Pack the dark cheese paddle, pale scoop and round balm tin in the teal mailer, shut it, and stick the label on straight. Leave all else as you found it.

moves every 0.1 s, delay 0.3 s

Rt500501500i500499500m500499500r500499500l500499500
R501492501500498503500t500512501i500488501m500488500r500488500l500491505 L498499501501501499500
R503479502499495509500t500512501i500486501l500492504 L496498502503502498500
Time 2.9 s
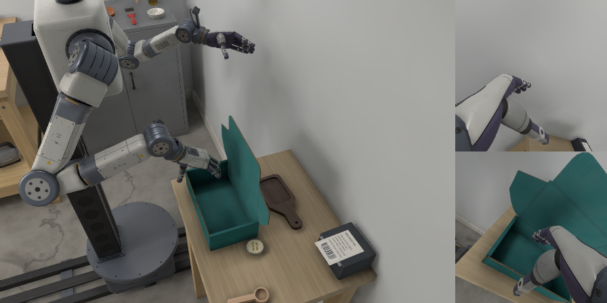C544 R477714443500600500594500534096t515488623i521606624m504606625r487607622l472604602e379682406 L511665551556525421418503443096t515512623i521394624m504394625r487393622l472396602e396695598

R506465503498491514500t500514501i500487500m500488500r500489500 L493497502505503497500
R507455504498489518500t500513500i500488500m500488500r500488500l501489503 L491496502506504495500
R507449503499487520500t500513500i500488500m500488500r500488500l500487502 L489494501508505493500
R507446502499485521500t500512500i500488500m500488500r500489500l500488501e588460462 L486493500509506491500
R507447501500484521500t500511500i500489500m500488500r500488500e577435460 L484492497510507489500
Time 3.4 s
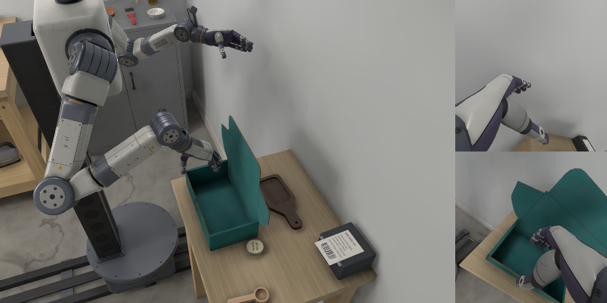C544 R477704444486599498590513542073t515503625i521589625m504592625r488593622l473593608e392681397 L509664551555527421417509445096t515512623i521394624m504394625r487393622l472396602e394694601

R508446500502484522500t500508500i500495500m500495500r500493500l500494499e567423467 L482491495511509487500
R509446499504484522500t500502500i500496500m500495500r500495500l500498499e555426480 L479491491512510484500
R510446498506483522500t500499500i500499500m500499500r500497500l500497500e545427489 L476492487513512481500
R510448496508482520500t500507498i500494499m500496499e535423494 L474495483514513479500
R510455494509483517500t500501500i500499500m500499500e522418498 L473498482514514478500
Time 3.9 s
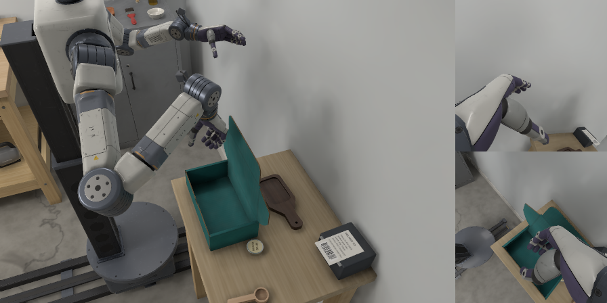C544 R480676444453588490565542563040t515520625i521573625m504576625r488575622l473576609e433657378 L501660550550532420415534460096t515512623i521394624m504394625r487393622l472396602e389688612

R509463492509485514500t501509498i500496499m500497499e514421504 L472501480514515477500
R509469491509487512500t500498500i500502500m500499500e511433509 L471504480513515477500
R509476491510488509500e510456511 L472510481513516477500
R509481490510488506500t499496501i500503501 L473513481513516477500
R509486489510488504500 L475517482513516478500
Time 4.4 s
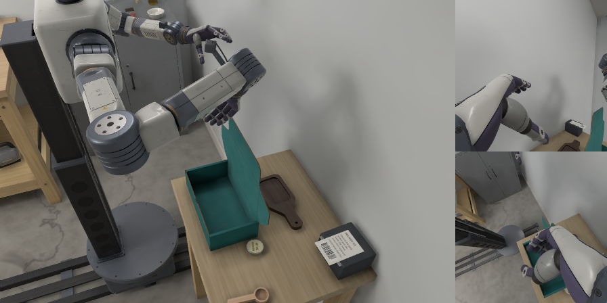C544 R484654442433573483530548583032t515524624i521570625m504572625r488573622l473574610e449616376 L488658541544534417428568489096t515512623i521394624m504394625r487393622l472396602e385674627

R508491487510489503500 L475519483513516478500
R507496486509489501500 L476522486514517478500
R507499486508490498500 L477525489514517479500
R507503485508490496500 L478528492514517479500
R507508484508490495500 L479529495514517479500
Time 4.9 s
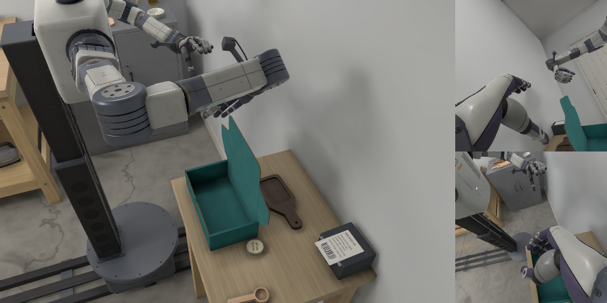C544 R488644435430569481505532595035t515521624i521572626m504572625r488573622l473574610e453602380 L472667531535538414467591527096t515512623i521394624m504394625r487393622l472396602e390662634

R507512483508490494500 L481530498515518479500
R507516483508490492500 L483531501516518480500
R507521482507490490500 L484531505517517481500
R507525481506490488500 L485531509518517482500
R506529480506491486500 L487530513518517482500
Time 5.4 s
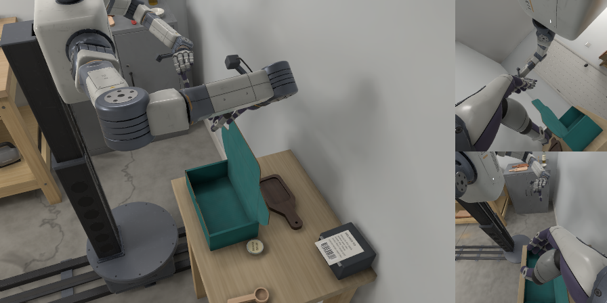C544 R492648427440577479490518598035t515521624i521572626m504572625r488573622l473574610e454605380 L461682529525548416514584552096t515512623i521394624m504394625r487393622l472396602e397657634

R506535479506491484500 L489529517519517482500
R506541477505491482500 L491527520520517483500
R506547476505491480500e478559495 L493525523521516485500
R506552477504491479500e474559499 L495522525521514486500
R505557477503492478500e469548500 L497518527521513487500
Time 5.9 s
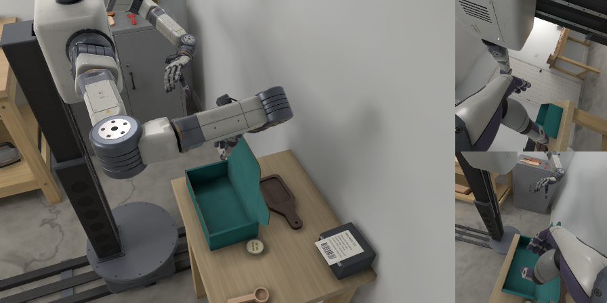C544 R497664417464591481476511597035t515521624i521572626m504572625r488573622l473574610e449619376 L453699536521566428556552564096t515512623i521394624m504394625r487393622l472396602e404651635

R504559479502493478500e466540501 L498514525520511489500
R503560480501494479500e466537504 L500510523518509490500
R503557484501496482500e470535507 L500507519515506492500
R502552488501497486500e476528508 L501504514511504494500
R501542492501498491500 L501502509507503497500
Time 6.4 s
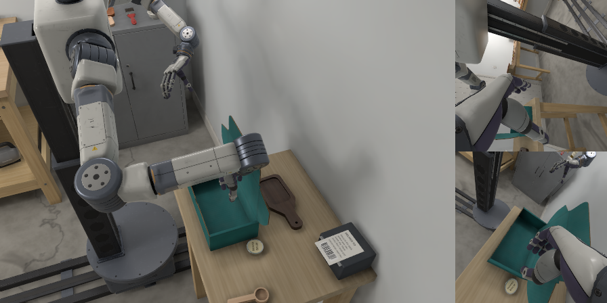C544 R501690406500599484468515594035t515521624i521572626m504572625r488573622l473574610e435646375 L452709548523582448578516561096t515512623i521394624m504394625r487393622l472396602e407641637

R501531496500499495500 L502501505504501499500
R501519499500500497500
R500508500 L500500500501500500500
hold
hold
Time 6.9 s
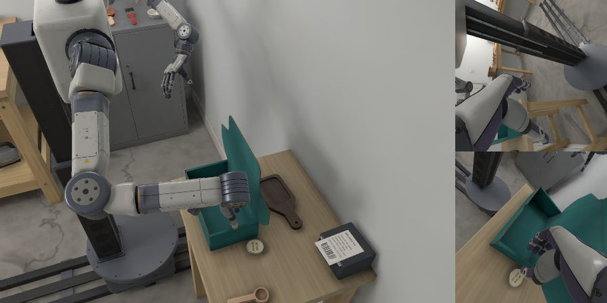C544 R503714400522597486468520592035t515521624i521572626m504572625r488573622l473574610e424659378 L452711556528588462583498556096t515512623i521394624m504394625r487393622l472396602e408636638

L500500500
R500502501
R501510500
R501519500
R500524500
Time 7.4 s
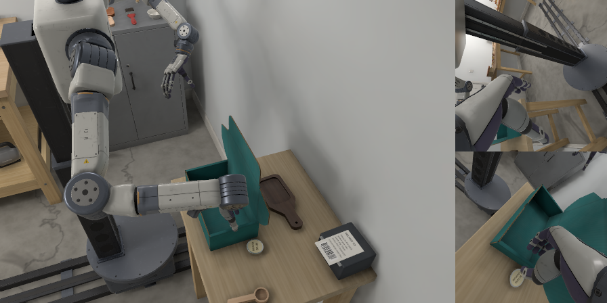C544 R503716400523596486468521592035t515521624i521572626m504572625r488573622l473574610e423660379 L452711556528588463583497556096t515512623i521394624m504394625r487393622l472396602e409636638

R500525500
R500523500
R500519500
R500511500
R500504500500499500500
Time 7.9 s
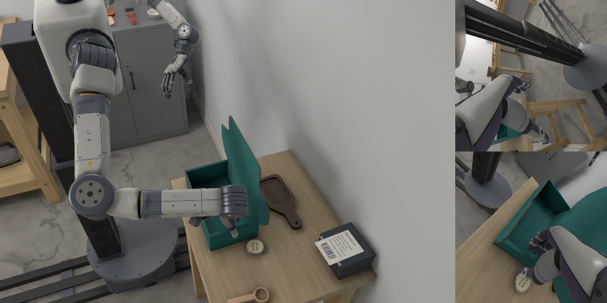C544 R503727400523596487468521592035t515521624i521572626m504572625r488573622l473574610e424663380 L452711556528588463583497556096t515512623i521394624m504394625r487393622l472396602e409636638

hold
Rt500505500i500494500m500496500r500495500l500496500
hold
Ri500494499m500496500r500495500l500496500
Rt500504500i500494499m500496500r500494500l500496500
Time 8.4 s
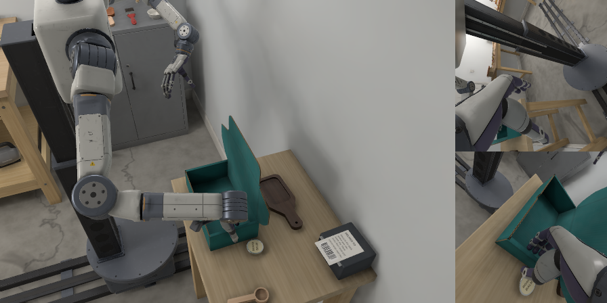C544 R503731400523596487467521592035t515522624i521572626m504572625r488573622l473574610e425665381 L452711556528588463583497556096t515512623i521394624m504394625r487393622l472396602e409636638

Ri500495500m500496500r500495500l500495500
Rt500504500m500496500r500494500l500495500
Rt500504500i500496500m500496500r500494500l500495500
Rt500504500i500495500m500496500r500494500l500494500
Rt500504500i500495500m500496500r500494500l500494500
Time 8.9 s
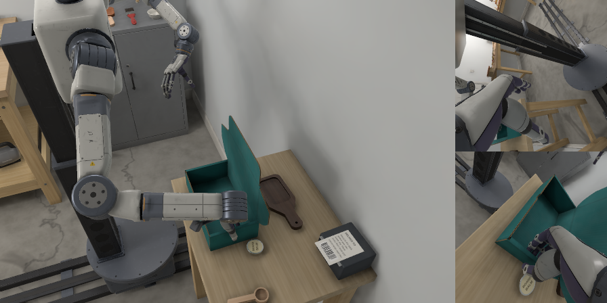C544 R503731400523596487467521592020t515528624i521562625m504564625r488563622l473567610e425665381 L452711556528588463583497556096t515512623i521394624m504394625r487393622l472396602e409636638

Rt500504500i500495500m500496500r500494500l500494500
Rt500504500i500499500m500496500r500494500l500494500
Rt500499500m500495500r500499499l500495500
R500500500m500495500
Rm500495500
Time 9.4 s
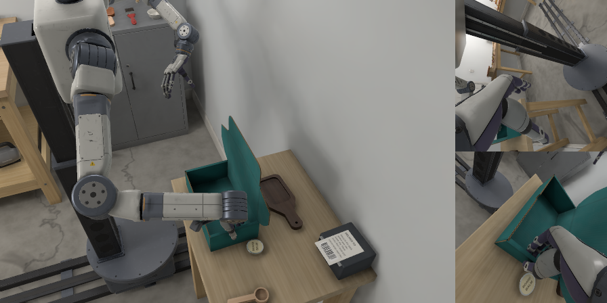C544 R503731400523596487467521592009t515533625i521557626m504558625r487554622l473557610e425665381 L452711556528588463583497556096t515512623i521394624m504394625r487393622l472396602e409636638

Rt501511497i500495498m500499499r500499500l500499500
Rt502523492i499490496m500498497r500499499
Rt503532487i499485494m500494496r501497499
Rt503531487i499484494m501492496r501496498
R498500501500501500500t503529487i499484493m501492496
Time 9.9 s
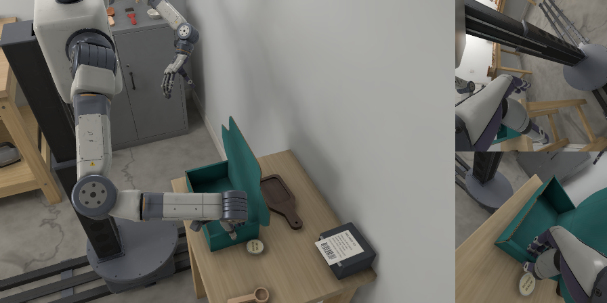C544 R503731400523596487467521592007t515533624i521555625m504555625r487554621l473553610e425665381 L452711556528588463583497556096t515512623i521394624m504394625r487393622l472396602e409636638

R489500503500503500500
R478499506500505500500
R471499508500507500500r500497499
R469499509500508499500
R469500510499510500500
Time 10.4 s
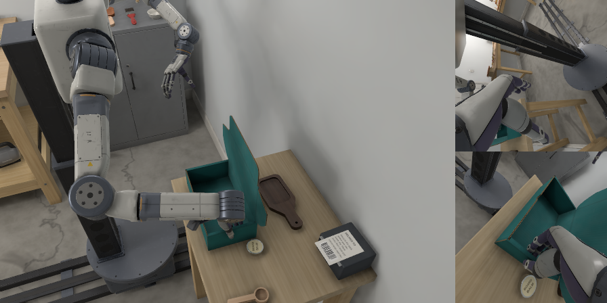C544 R500731401522596486470520593004t515536624i522555625m504555625r488554621l472553610e423665381 L452711556528588463583497556096t515512623i521394624m504394625r487393622l472396602e408636638

R471500510499511500500
R476500509500510500500
R482500507500507500500
R490500505500504500500
hold
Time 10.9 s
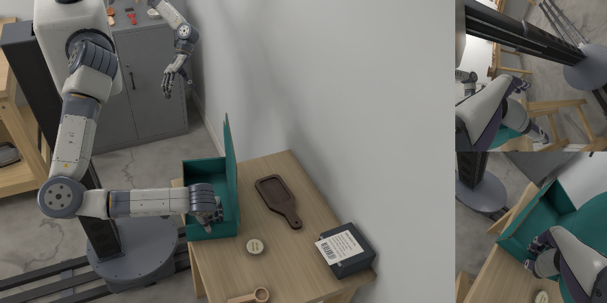C544 R485730406520596482486521597004t516536624i522555625m504555625r487553621l472553610e405667383 L452711556528588463583497556096t515512623i521394624m504394625r487393622l472396602e408636638

hold
hold
hold
Rt501520492i499488495m500494497
Rt500506498i500496499m500498499r500499500
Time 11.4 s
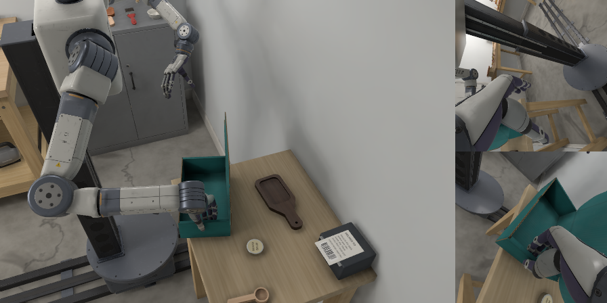C544 R481730407519596481491521597004t516536624i522555625m504555625r487553621l473553610e398668384 L452711556528588463583497556096t515512623i521394624m504394625r487393622l472396602e408636638

Rt500499500i500501500m500501500r500501500l500501500
Rt500497500i500504500m500504500r500504500l500504500
Rt500496500i500506500m500506500r500507500l500506500
Rt499488499i500514499m500513500r500514500l500514500
Rt499491500i499511500r500513500
hold
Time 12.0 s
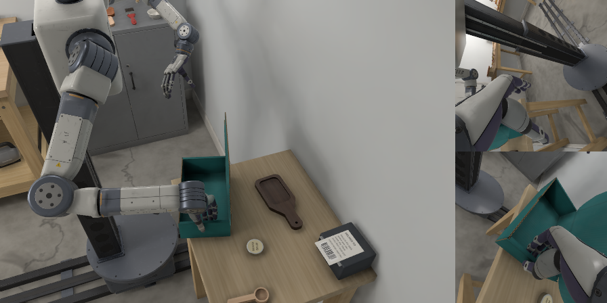C544 R481730407519596481491521597010t516533624i522558625m504558625r487556621l473555610e399668384 L452711556528588463583497556096t515512623i521394624m504394625r487393622l472396602e409636638

Rt500499500l500507499
hold
R500498500
R500488500l500501500
R500478500
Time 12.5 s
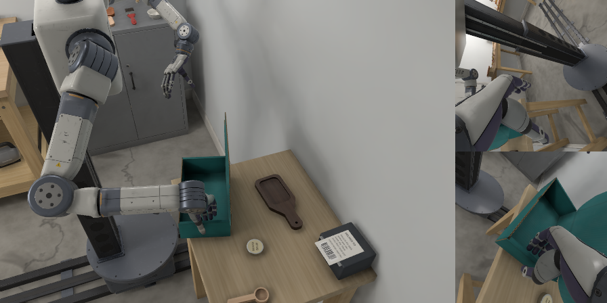C544 R481730407519596481491521597032t515523624i521570625m504569625r487570621l473571609e399668384 L452711556528588463583497556096t515512623i521394624m504394625r487393622l472396602e409636638

R499472500
R500472498501500500500
R503477488505500498500
R507484476510500495500
R510489462515500493500
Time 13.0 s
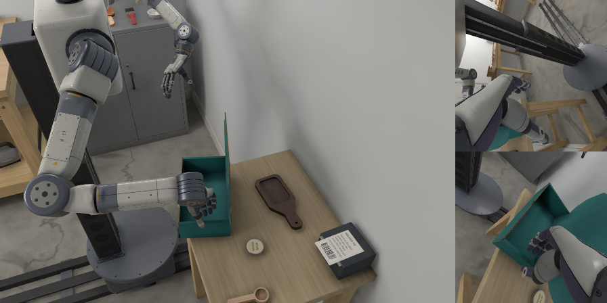C544 R481721407519596481491521597032t515523624i521570625m504570625r487570621l472573609e398665383 L452711556528588463583497556096t515512623i521394624m504394625r487393622l472396602e409636638

R513492452519499491500
R514501449521499490500
R514511452520500490500
R512519459517500492500
R510522466513500494500
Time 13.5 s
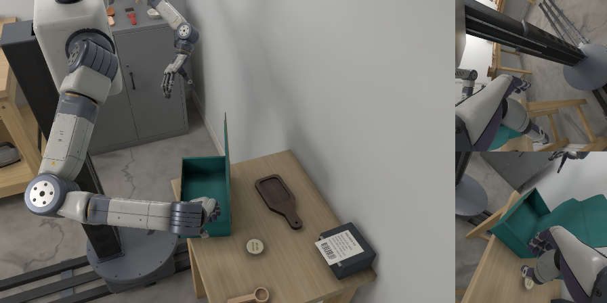C544 R486714391530595505491497600032t515523624i521570625m504570625r487570621l472573609e399666383 L452711556528588463583497556096t515512623i521394624m504394625r487393622l472396602e408636638

R507521473510500495500
R505517480507500496500
R503509489
R501503496500500500500
hold
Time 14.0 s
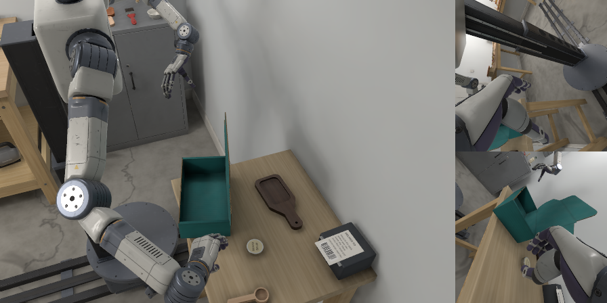C544 R492723374542585531488472595032t515523624i521570625m504570625r487570621l472573609e415670384 L452711556528588463583497556096t515512623i521394624m504394625r487393622l472396602e408636638

hold
hold
hold
R503500500499500501500e501496497
R507500500497501503500e503493495
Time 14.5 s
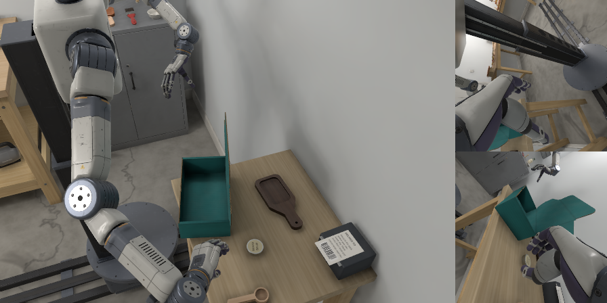C544 R492724372543584532488470595032t515523624i521570625m504570625r487570621l472573609e420669384 L452711556528588463583497556096t515512623i521394624m504394625r487393622l472396602e409636638

R513499500495502506500e506491494
R517499501493502508500e510488493
R521499502491503509500e511485492
R524499502488505510500e512482491
R526500502486506510500e514479491
R527501503485507511500e517475491
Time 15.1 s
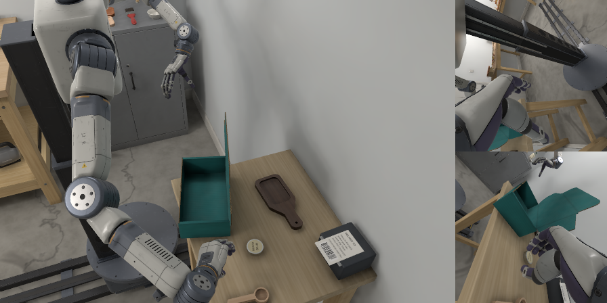C544 R496724372538588527491475596032t515523624i521570625m504570625r487570621l472573609e423666381 L452711556528588463583497556096t515512623i521394624m504394625r487393622l472396602e408636638

R526502505484508510500e518472490
R524503505483510509500e520469490
R521505505483511508500e521466492
R518506503482512507500e522464495
R513507502483513505500e522462497
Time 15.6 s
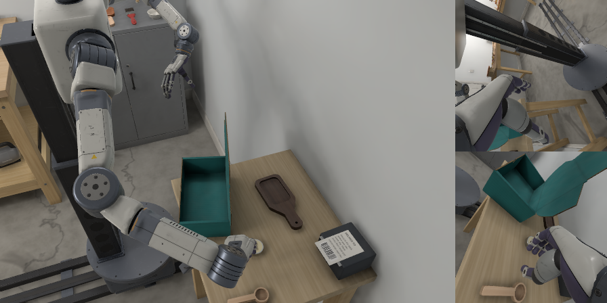C544 R509725372520598498506501600032t515523624i521570625m504570625r487570621l472573609e431654377 L452711556528588463583497556096t515512623i521394624m504394625r487393622l472396602e408636638

R508507499483514503500e522459499
R501508495484515502500e520460501
R495506490485516500500e521459504
R490504486487516498500e522458508
R486500481488515497500e521458510
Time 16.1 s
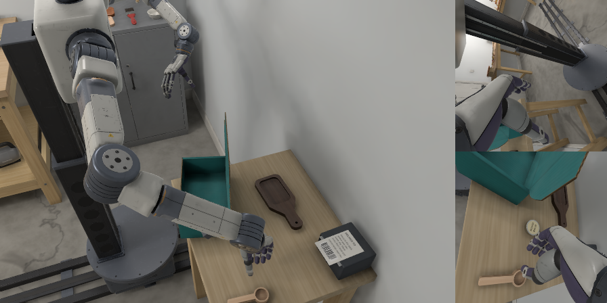C544 R517728372504593465525533591032t515523624i521570625m504570625r487570621l472573609e442634374 L452711556528588463583497556096t515512623i521394624m504394625r487393622l472396602e409636638

R482497477489515496500e517461511
R480491474490516494500
R478485472492516493500
R477482470493515493500
R478479470493514493500
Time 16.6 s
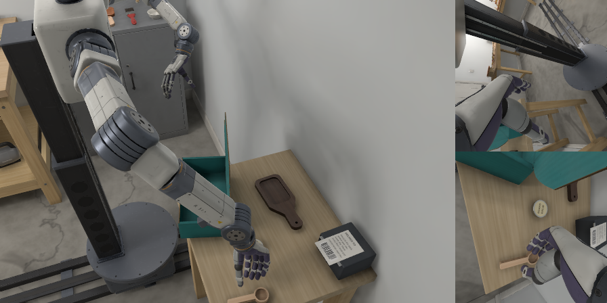C544 R510729363493582444550552570032t515523624i521570625m504570625r487570621l472573609e453613378 L452711556528588463583497556096t515512623i521394624m504394625r487393622l472396602e409636638

R479475471494513493500
R482474475496511493500e507476514
R483474477496510494500
R485476481497508495500
R489478484497507495500e505485511
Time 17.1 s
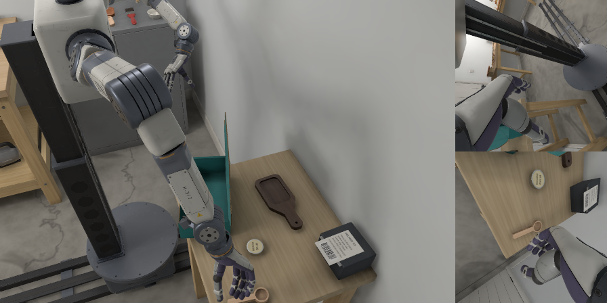C544 R499719348487576436572551547032t515523624i521570625m504570625r487570621l472573609e460595387 L452711556528588463583497556096t515512623i521394624m504394625r487393622l472396602e408636638

R492482488498506495500e506489511
R494488491499504497500e506493509
R497494496e502497504
Re501498501
hold
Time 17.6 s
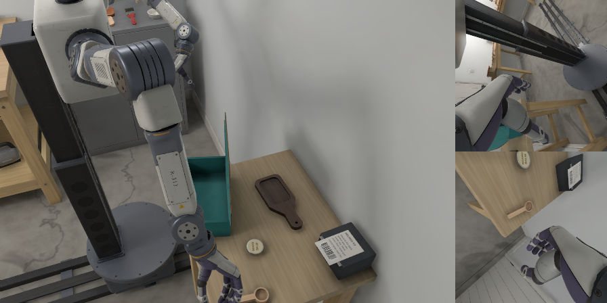C544 R492707338486574434583545533032t515523624i521570625m504570625r487570621l472573609e463586393 L452711556528588463583497556096t515512623i521394624m504394625r487393622l472396602e408636638

hold
hold
hold
B504500506
B513500520
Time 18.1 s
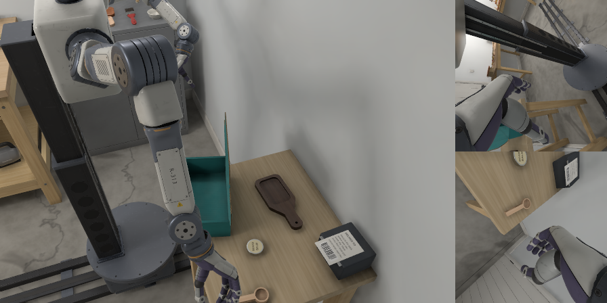C544 R491705337486574434584544532032t515523624i521570625m504570625r487570621l472573609e463585394 L452711556528588463583497556096t515512623i521394624m504394625r487393622l472396602e409636638

B524500537
B533499551
B540497561
R503500502 B542495565
B541494564
B537493558
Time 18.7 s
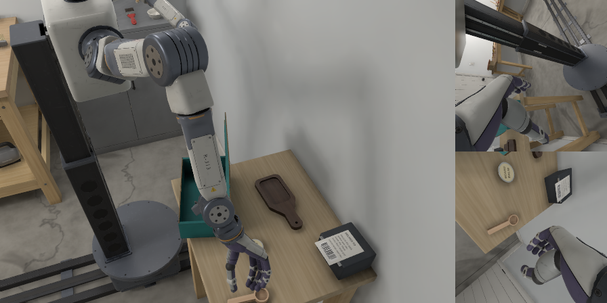C544 R515705352493574434581544540032t515523624i521570625m504570625r487570621l472573609e482585406 L454711565532588466577497564096t515512623i521394624m504394625r487393622l472396602e403636643

B528493545
B518494531
B508497514
R497500497500500499500
hold
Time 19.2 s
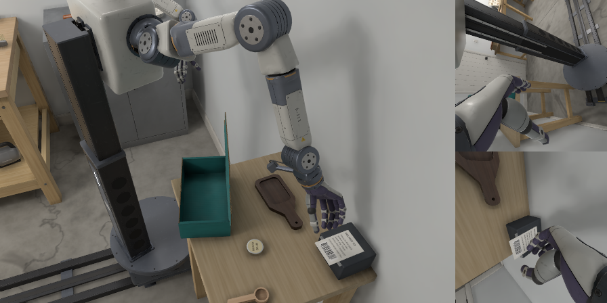C544 R563705388506574433570545555032t515523624i521570625m504570625r487570621l472573609e521585436 L460711585538588473562497578096t515512623i521394624m504394625r487393622l472396602e392636650

hold
hold
hold
hold
hold
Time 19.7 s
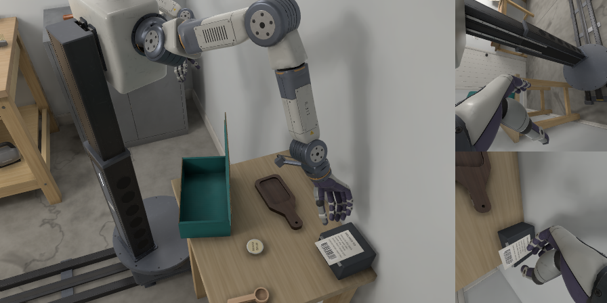C544 R570705395509574433569544558032t515523624i521570625m504570625r487570621l472573609e526585440 L459711587539588475559497581096t515512623i521394624m504394625r487393622l472396602e391636650

hold
L499500500
hold
R499505503501500499500t500489500i500511500m500512500r500512500l500512500
R496515509504501495500t500488500i500512500m500513500r500513500l501510500
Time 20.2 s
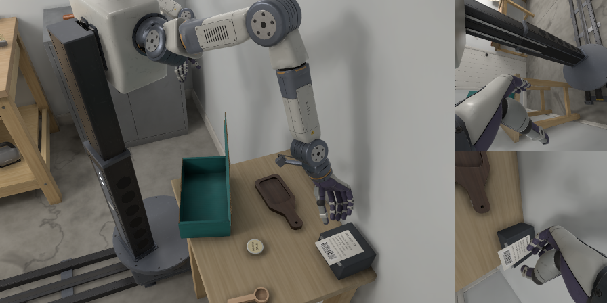C544 R570705395509574433568544558032t515523624i521570625m504570625r487570621l472573609e526585440 L460711588539588474559497581096t515512623i521394624m504394625r487393622l472396602e391636650

R491524516509503492500i500510500
R484530523515505491500m500504500l500504500
R479532529521507492500
R475532534525508493500
R475529534525508494500
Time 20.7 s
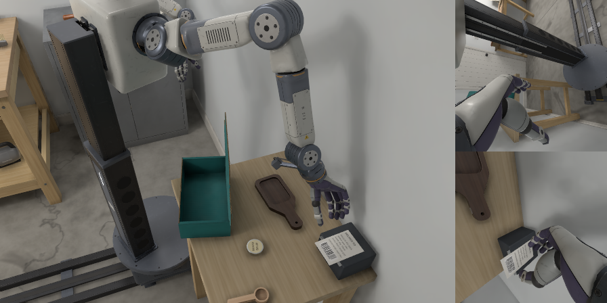C544 R569709398512576436571539559052t515514624i521581625m504581625r487581621l473582609e528589440 L460711588539588474559497581096t515512623i521394624m504394625r487393622l472396602e391636650

R476525531523508496500
R481521525519507498500
R487517519514505499500
R491513511509503499500
hold
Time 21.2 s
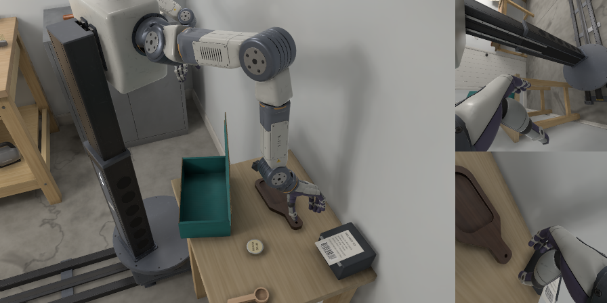C544 R557726416516594470583504556057t515511624i521583626m504583625r487583621l473586609e522600426 L459711588539588474559497581096t515512623i521394624m504394625r487393622l472396602e391636650

R499502501
hold
hold
R500509500
R500519500
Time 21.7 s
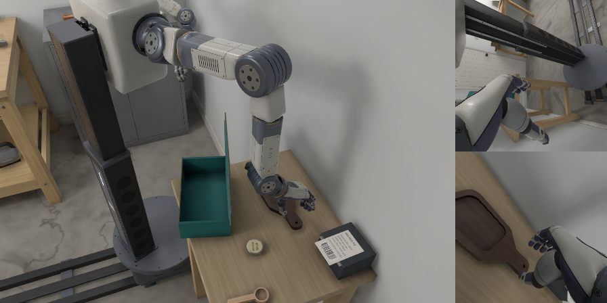C544 R553732422516597483585494552057t515511624i521583626m504583625r487583621l473586609e520606422 L459711588539588474559497581096t515512623i521394624m504394625r487393622l472396602e391636650

R499521500
R500517499
R500513500
R500511501
R500507500
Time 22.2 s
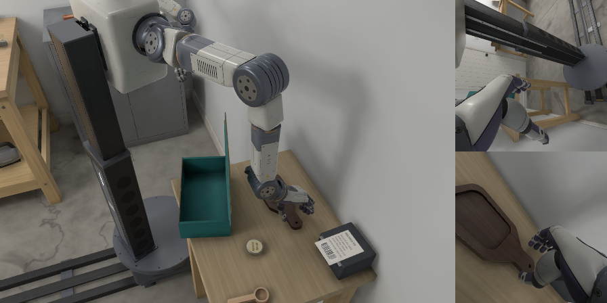C544 R553738422516597483585495552057t515511624i521583626m504583625r487583621l473586609e519611419 L460711588539588474559497581096t515512623i521394624m504394625r487393622l472396602e391636650

hold
Rt501500501
Rt501499501
hold
hold
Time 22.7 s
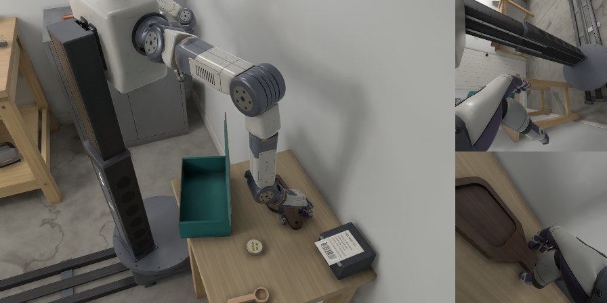C544 R553742423516597483585495552057t514511624i521583626m504583625r487583621l473586609e517616417 L459711588539588474559497581096t515512623i521394624m504394625r487393622l472396602e391636650

hold
Rt501504500i500495500m500495500r500495500l500495500
hold
Rt501505500i500495500m500495500r500495500l500496500
Ri500495500m500495500r500495500l500495500
Rt501505500i500495500m500495500r500495500
Ri500494500m500496500r500495500l500496500
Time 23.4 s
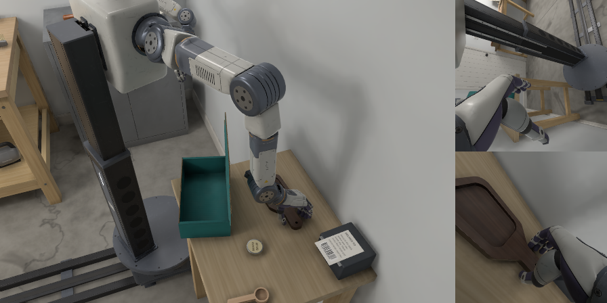C544 R553742423516597483586495552051t514512624i521579626m504579625r487579621l473581609e518615418 L459711588539588474559497581096t515512623i521394624m504394625r487393622l472396602e391636650

Rt501505500i500494500m500496500r500495500l500495500
Rt501506500i500494500m500496500r500496500
Rt501502500i500499500m500496500r500496500l500495500
Rt501501500m500496500r500496500l500495500
Rm500496500r500496500l500495500
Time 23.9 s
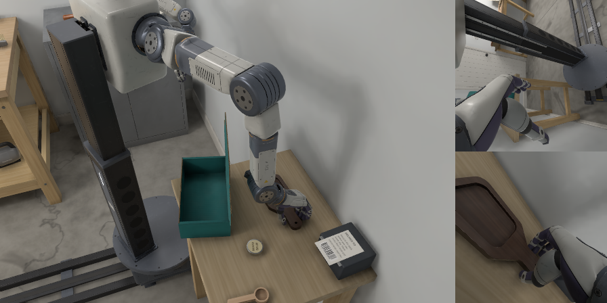C544 R553742422516597483586495552043t514513624i521570626m504572625r487571621l473574609e518615418 L459711588539588474559497581096t515512623i521394624m504394625r487393622l472396602e391636650

Rm500496500r500496500l500495500
Rm500496500r500496500l500495500
Rm500496500r500496500l500495500
Rm500495500r500496500l500495500
Rt502518498i500491498m500497499r500499500l500500499
